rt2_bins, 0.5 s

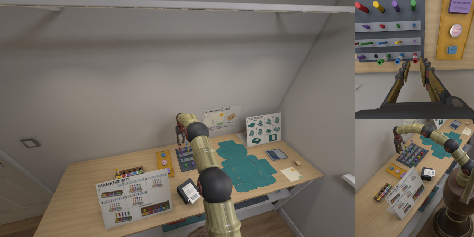R 809 -153 135, 1 0 -100, 11 99 0, 28. Base. Camera 65 159 1016, 75 -28 -60, -35 -94 0

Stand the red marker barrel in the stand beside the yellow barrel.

0 128 130 128 128 128 127 200 128 128 128
